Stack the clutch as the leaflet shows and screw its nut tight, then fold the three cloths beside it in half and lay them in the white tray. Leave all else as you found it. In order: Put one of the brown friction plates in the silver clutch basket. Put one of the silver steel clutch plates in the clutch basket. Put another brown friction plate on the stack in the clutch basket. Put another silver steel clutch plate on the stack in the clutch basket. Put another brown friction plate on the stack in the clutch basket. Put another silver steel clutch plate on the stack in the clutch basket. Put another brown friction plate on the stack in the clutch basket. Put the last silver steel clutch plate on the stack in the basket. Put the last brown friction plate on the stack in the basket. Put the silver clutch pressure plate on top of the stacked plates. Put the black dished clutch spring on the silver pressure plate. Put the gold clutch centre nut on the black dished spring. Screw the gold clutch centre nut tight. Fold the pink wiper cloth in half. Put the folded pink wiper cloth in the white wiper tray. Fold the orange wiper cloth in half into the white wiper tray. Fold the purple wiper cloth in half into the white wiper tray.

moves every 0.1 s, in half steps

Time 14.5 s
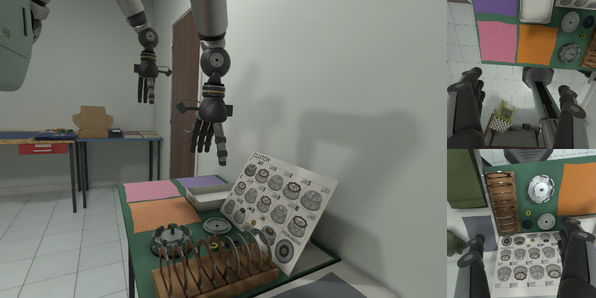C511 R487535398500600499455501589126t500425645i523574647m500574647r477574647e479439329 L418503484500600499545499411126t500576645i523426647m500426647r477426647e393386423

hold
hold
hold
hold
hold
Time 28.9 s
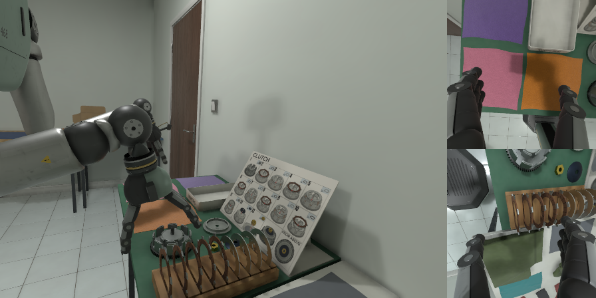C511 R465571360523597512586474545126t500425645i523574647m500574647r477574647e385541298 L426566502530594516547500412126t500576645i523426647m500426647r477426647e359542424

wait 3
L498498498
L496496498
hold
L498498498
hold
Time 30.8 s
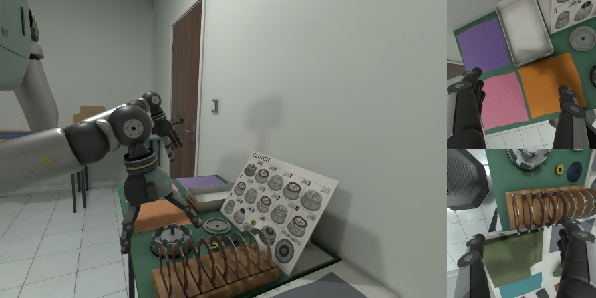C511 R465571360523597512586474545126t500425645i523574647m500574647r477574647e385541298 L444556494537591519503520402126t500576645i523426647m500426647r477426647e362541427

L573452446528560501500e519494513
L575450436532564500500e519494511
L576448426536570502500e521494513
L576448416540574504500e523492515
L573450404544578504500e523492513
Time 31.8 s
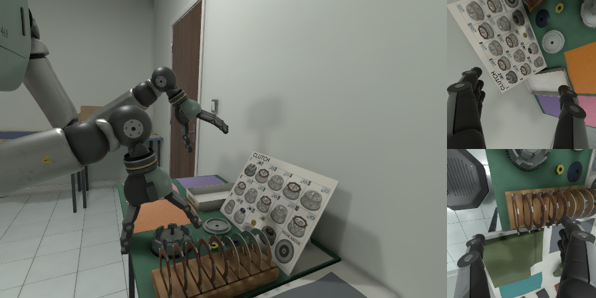C511 R465571360523597512586474545126t500425645i523574647m500574647r477574647e385541298 L482532440560578519421555525126t500576645i523426647m500426647r477426647e372536438

L525492363566596505500e517488519
L525512361570598501500
L527542366568600495500
L530566384556596489500
L527572407538584490500e521470555
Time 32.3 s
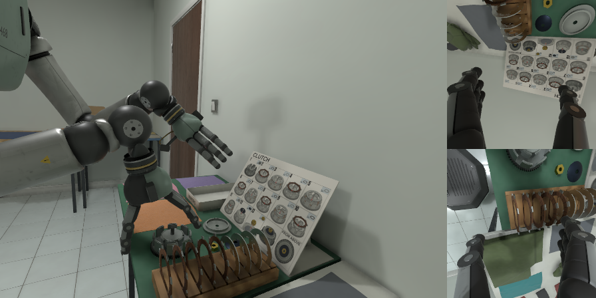C511 R465571360523597512586474545126t500425645i523574647m500574647r477574647e385541298 L491541405573568502483515597126t500576645i523426647m500426647r477426647e377531449

L522560421526576493500e539454558
L517536433518568495500e553444551
L511512443516558499500e562436541
L506494456518548501500e568428531
L503486470522542501500e565424525
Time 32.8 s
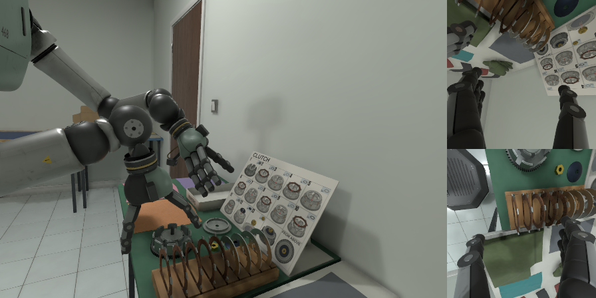C511 R465571360523597512586474545126t500425645i523574647m500574647r477574647e385541298 L495548389569568476538495592126t500576645i523426647m500426647r477426647e391515462

L499486482524538503500e563420521
L494490494526536507500e559416517
L488496505530538509500e553416513
L481506511534540508500e544420508
L471516517539546510500e540420504
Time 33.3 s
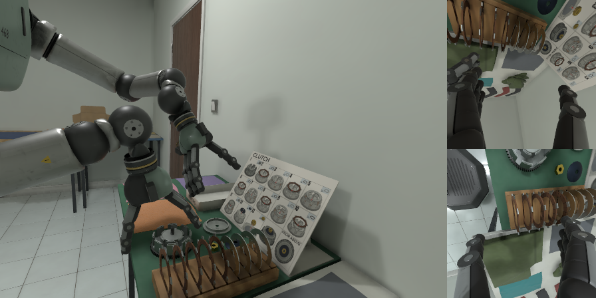C511 R465571360523597512586474545126t500425645i523574647m500574647r477574647e385541298 L492548389555580475569474567126t500576645i523426647m500426647r477426647e406493467

L459524524543556512500e536420502
L446534533547564516500e532424498
L438540539545568518500e526432495
L436540541539566520500e522442491
L440536541533560520500e517454489
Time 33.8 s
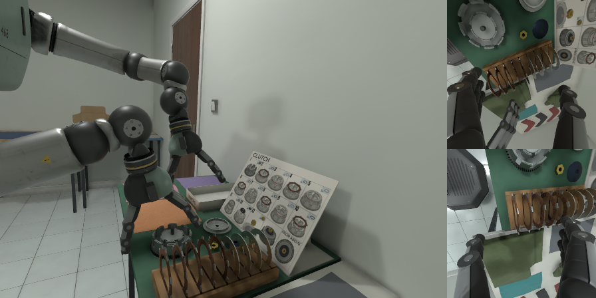C511 R465571360523597512586474545126t500425645i523574647m500574647r477574647e385541298 L476558399528595485596473503126t500576645i523426647m500426647r477426647e413473467

L446530541527554519500e514460491
L452522540521546517500e510466494
L456518540519540517500e506472496
L460514538515536515500e508474494
L466510534513530513500e506480494
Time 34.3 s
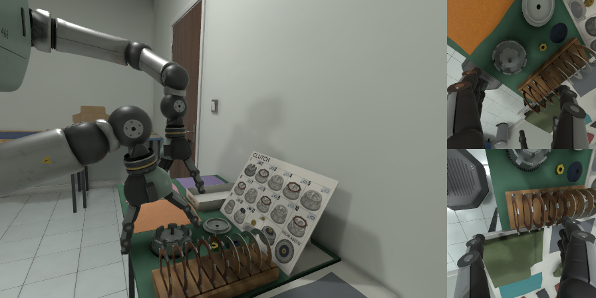C511 R465571360523597512586474545126t500425645i523574647m500574647r477574647e385541298 L464565410508600495591490460126t500576645i523426647m500426647r477426647e416464466

L471506529511524511500e506482494
L477504525507520512500
L481502519504514508500
L487500513504508504500
L492500506502504504500
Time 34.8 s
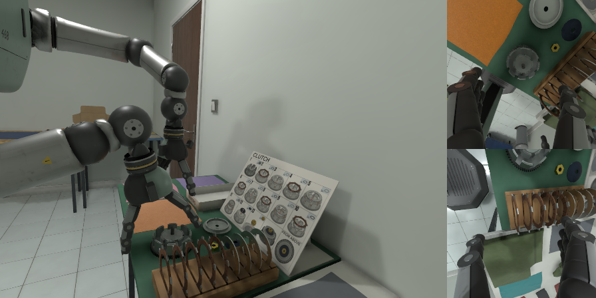C511 R465571360523597512586474545126t500425645i523574647m500574647r477574647e386542298 L459566415500600500585500447126t500576645i523426647m500426647r477426647e416461465

L496498502
hold
hold
R498498500498500500500 L498500500
R498498502498500502500t500504500i500496500m500496500r500496500 L498504498
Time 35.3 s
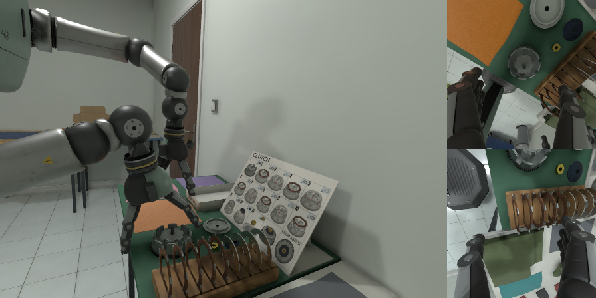C511 R465571360522597512586475545126t500425645i523574647m500574647r477574647e386542298 L459566415500600500585500447126t500576645i523426647m500426647r477426647e417461465

R500498504498500504500t500507500i500493500m500493500r500493500 L498506498
R502500504498500504500t500510500i500490500m500490500r500490500 L498506498
R502498504498500502500t500510500i500489500m500489500r500489500 L498506498
R500498502496500504500t500509500i500489500m500489500r500489500 L498506498
R500500502t500507500i500489500m500489500r500489500 L498506498500502498500
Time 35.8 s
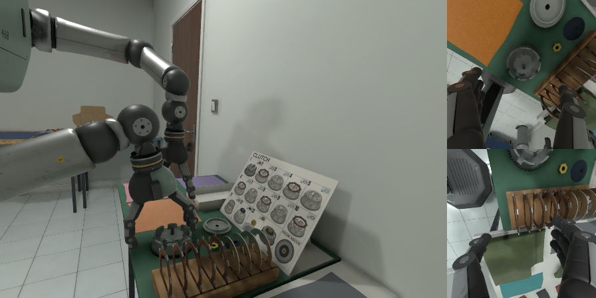C511 R466571361519598509587479546103t500438646i523558647m500558647r477558647e389542300 L459568415500600500585500447126t500576645i523426647m500426647r477426647e417463464

R500500504498502504500t500506500i500489500m500489500r500489500 L500506498
R498498504498502504500t500506499i500489499m500489499r500489499 L498506500
R500498504498500504500t500507499i500489499m500489499r500489499 L498506500
R500500502498500504500t500508499i500489500m500489500r500489500 L498506500
R500500502498500504500t500509499i500489500m500489500r500489500 L500504498
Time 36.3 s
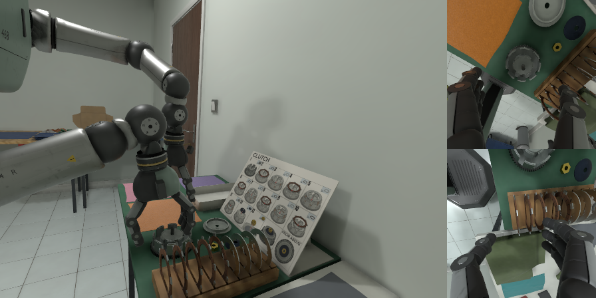C511 R466571362515599507588483545078t500447645i523542646m500542646r477542646e392543302 L459570415500600500584500446126t500576645i523426647m500426647r477426647e417464464

R500500502496500504500t500510499i500488500m500488500r500488500 L500504498
R500500502496500504500t500510500i500488500m500488500r500488500 L498506498
R500500502498500504500t500510500i500488500m500488500r500488500 L498508498
R498500502498500504500t500510500i500488500m500488500r500488500 L498506498
R498500500498500504500t500511500i500490500m500490500r500490500 L498506500
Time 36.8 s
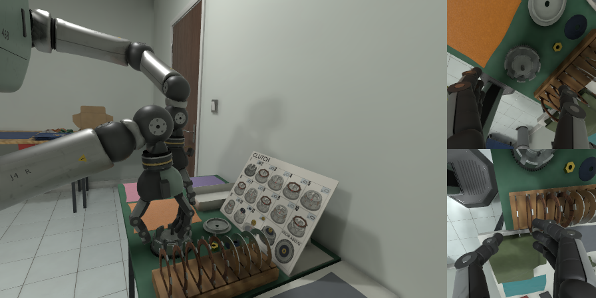C511 R466572362511599505588488546048t500460645i523525646m500525646r477525646e395543305 L460572414500600500584500446126t500576645i523426647m500426647r477426647e417465463

R498500500498500504500t500512500i500495500m500495500r500495500 L498506500
R498502502498500504500t500512500i500496500m500496500r500496500 L498506498
R498502502498500504500t500512500i500498500m500498500r500498500 L498506498
R498504500498500504500t500502500i500499500m500499500r500499500 L498506500
R498506500496500504500t500505499i500496499m500496499r500496499 L498506500
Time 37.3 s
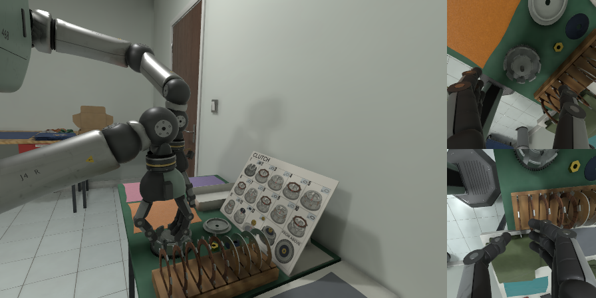C511 R466573363506600503589493546030t500473645i523520646m500520646r477520646e396544307 L460574414500600500584500447126t500576645i523426647m500426647r477426647e418467462

R498508500496500504500t500501500i500499500m500499500r500499500 L498506498
R498510500498500504500t500504500 L498506498
R498512500498500504500t500504501i500501501m500501501r500501501 L498506498
R498512500t500504500 L498506498
R498512500498500502500t500505498i500498499m500498499r500498499 L498506498
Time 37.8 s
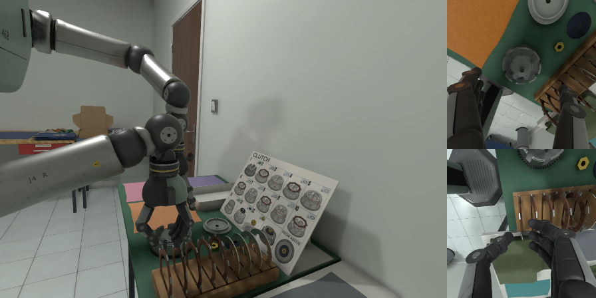C511 R466576363503600501589497546025t500477645i523520647m500520647r477520647e397544308 L460576413500600500584500446126t500576645i523426647m500426647r477426647e418468462

R498512500t500502500i500501500m500501500r500501500 L498506498
R498510500500500502500i500501500m500501500r500501500 L498506498
R498510500498500504500 L500504500
R498508500 L500502500
R498504500 L498502500
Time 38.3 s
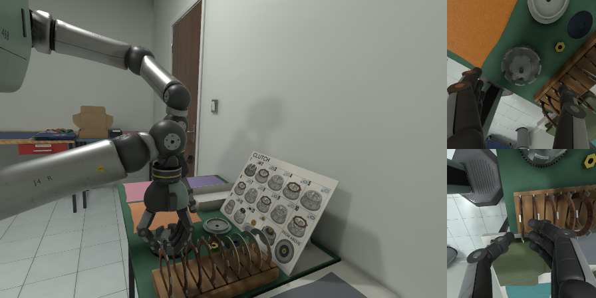C511 R467579363500600499589500546024t500478645i523520647m500520647r477520647e397544309 L460578413500600500584500446126t500576645i523426647m500426647r477426647e418469461

R498502500
hold
hold
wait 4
R496500498t500503500i500496500m500496500r500496500
R496504498t500505500i500495500m500495500r500495500
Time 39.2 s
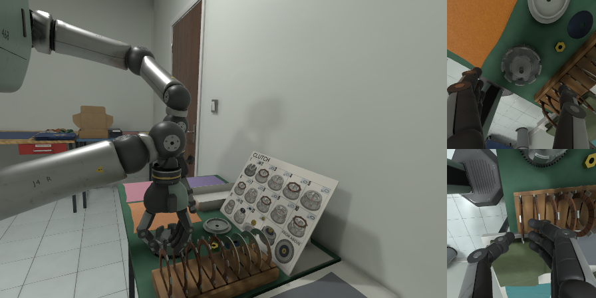C511 R466580362500600499589500546022t500479645i523519647m500519647r477519647e397544309 L460578413500600500584500446126t500576645i523426647m500426647r477426647e418469461

R496508498i500495500m500495500r500495500
R496510498t500502500i500499500m500499500r500499500
R496510498502498502500t500507498i500496499m500496499r500496499
R496510500t500501500i500499500m500499500r500499500
R496510502500500500500t500505498i500497499m500497499r500497499
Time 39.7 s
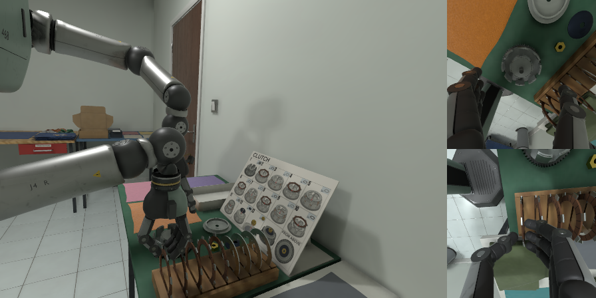C511 R466583362499600500588500547012t500485644i523514646m500514646r477514646e395544310 L460578413500600500584500446126t500576645i523426647m500426647r477426647e418469461

R498510500t500499501i500500501m500500501r500500501
R498510498
R498510498
R498510500
R498508500i500500499m500500499r500500499
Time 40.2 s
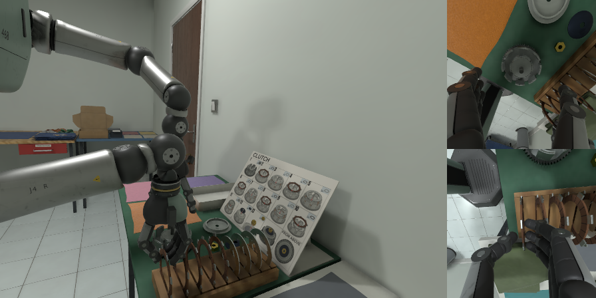C511 R466586362500600500588500547013t500484645i523514647m500514647r477514647e394544310 L460578413500600500584500446126t500576645i523426647m500426647r477426647e418469461

R498506500
R498504500
R498502500
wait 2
Rt500501500
Rt500505500i500497500m500497500r500497500
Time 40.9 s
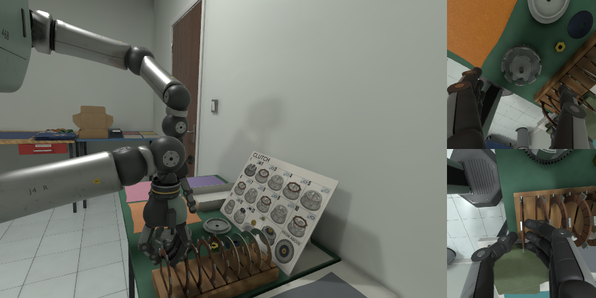C511 R466587362500600500588500547012t500484645i523514646m500514646r477514646e394544310 L460578413500600500584500446126t500576645i523426647m500426647r477426647e418469461

R500498500i500496500m500496500r500496500
R500498502t500505500
Rt500505500i500496500m500496500r500496500
Rt500505500i500496500m500496500r500496500
Rt500505500i500496500m500496500r500496500
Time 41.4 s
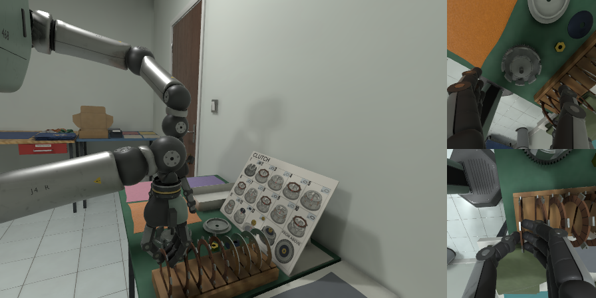C511 R466587363500600500588500547000t500491646i523509647m500509647r477509647e394544310 L460578413500600500584500446126t500576645i523426647m500426647r477426647e418469461

Rt500501500i500495500m500496500r500495500
Rt500505497i500498499m500498499r500498499
Rt500514493i500494497m500494497r500494497
Rt500523487i500491495m500491495r500491495
Rt500524486i500489495m500489495r500489495
Ri500488495r500488495
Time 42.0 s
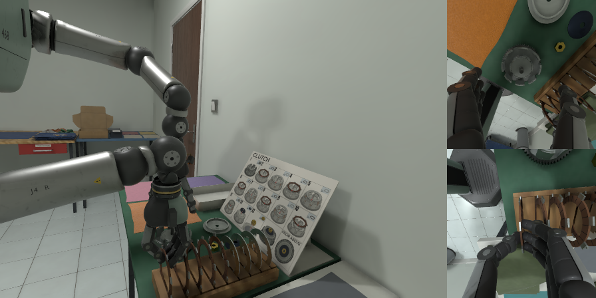C511 R466587363500600500588500547000t500493644i523508646m500508646r477508646e394544310 L460578413500600500584500446126t500576645i523426647m500426647r477426647e418469461

Rt500522487m500488495
hold
R498494500
R498490500
R498486500
R498486498
R498486500
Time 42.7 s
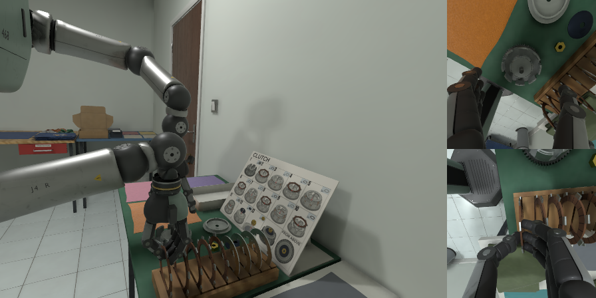C511 R466585362500600500588500547000t500493644i523508646m500507646r477508646e395544310 L460578413500600500584500446126t500576645i523426647m500426647r477426647e418469461

R498488500
R498488500
R498486500
R498486500
R498488500
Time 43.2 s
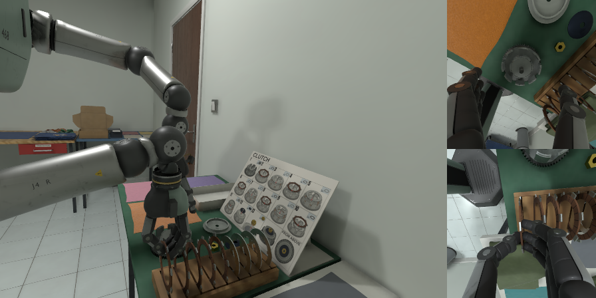C511 R467582362500600500588500547000t500493644i523508646m500507646r477508646e396544310 L460578413500600500584500446126t500576645i523426647m500426647r477426647e418469461

R498490500
hold
hold
hold
Re512492491
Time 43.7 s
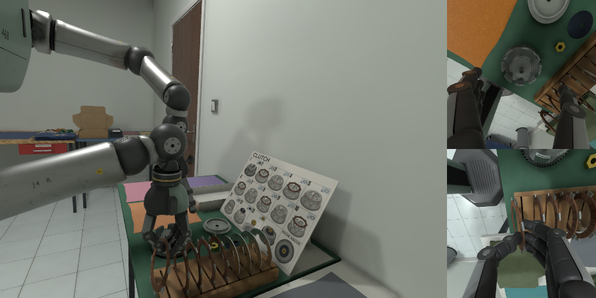C511 R467581362500600500588500547000t500493644i523507646m500508646r477508646e396544310 L460578413500600500584500446126t500576645i523426647m500426647r477426647e418469461

Re525490479
R498498500e535492472
R498498500e539496474
Rt500521488i500488494m500488494r500487494e543494476
Re545492478 L498498500
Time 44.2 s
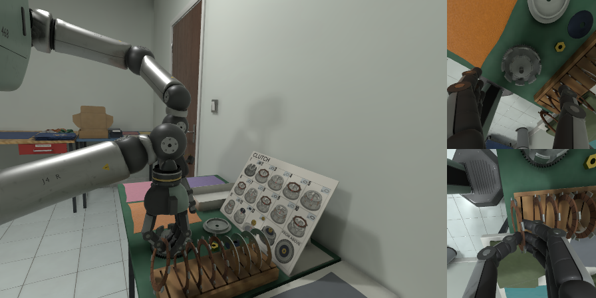C511 R466581363500600500588500547000t500493644i523507646m500508646r477508646e405542303 L460578413500600500584500446126t500576645i523426647m500426647r477426647e418469461

R498498500e545490480
Re545488482
Re549486484
Re549484486
R494486504502500498500
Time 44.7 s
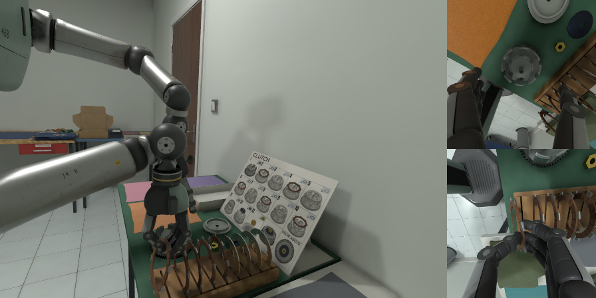C511 R466581362500600500588500547000t500493644i523507646m500508646r477508646e418538297 L460578413500600500584500446126t500576645i523426647m500426647r477426647e418469461

R486470509502500494500
R465466518505496488500
R443472529511490479500
R432482533515488473500
R434488535517488473500
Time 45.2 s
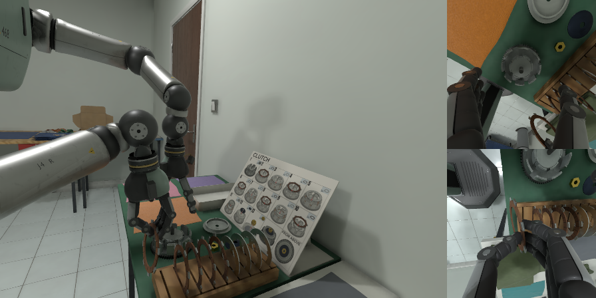C511 R456574368514599508584484551000t500493644i523507646m500508646r477508646e418535288 L460578413500600500584500446126t500576645i523426647m500426647r477426647e418469461

R444492533517488475500
R455494528517488475500t500520489i500489495
R465500526519488475500
R473502521519488475500
R475504517519486475500
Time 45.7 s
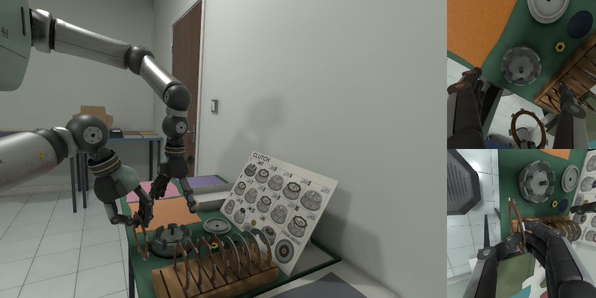C511 R445574376535590527571456555000t500493644i523507646m500507646r477508646e424528276 L460578413500600500584500446126t500576645i523426647m500426647r477426647e418469460

R479506515519486477500
R479508515521488479500
R479510511521486477500e487490477
R478514509521486477500e493488474
R484516509521486479500e493486478
